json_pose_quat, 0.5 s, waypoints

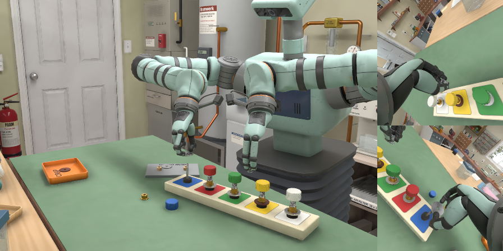R 505 -53 960, -4 16 -99, 98 20 -1, 16, tips 14 18 91, 14 57 92, 6 37 56. L 527 156 990, 0 0 -100, -88 -47 0, 6, tips 13 -30 104, 20 -49 105, 5 -47 105. Base. Camera 1191 576 1263, -72 -65 -23, -67 74 0
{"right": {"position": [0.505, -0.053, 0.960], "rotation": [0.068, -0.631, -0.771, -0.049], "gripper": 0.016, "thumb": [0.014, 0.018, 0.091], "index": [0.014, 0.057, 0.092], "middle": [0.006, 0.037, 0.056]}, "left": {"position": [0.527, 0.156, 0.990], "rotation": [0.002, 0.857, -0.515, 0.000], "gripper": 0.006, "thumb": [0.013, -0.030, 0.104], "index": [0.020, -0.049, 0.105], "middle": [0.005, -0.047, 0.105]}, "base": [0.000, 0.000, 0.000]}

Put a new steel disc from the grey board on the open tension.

{"right": {"position": [0.506, -0.052, 0.956], "rotation": [0.070, -0.631, -0.771, -0.057], "gripper": 0.001, "thumb": [0.013, 0.020, 0.090], "index": [0.015, 0.053, 0.090], "middle": [0.005, 0.037, 0.056]}, "left": {"position": [0.527, 0.155, 0.991], "rotation": [0.001, 0.857, -0.515, 0.000], "gripper": 0.000, "thumb": [0.015, -0.036, 0.102], "index": [0.019, -0.045, 0.104], "middle": [0.005, -0.046, 0.105]}}
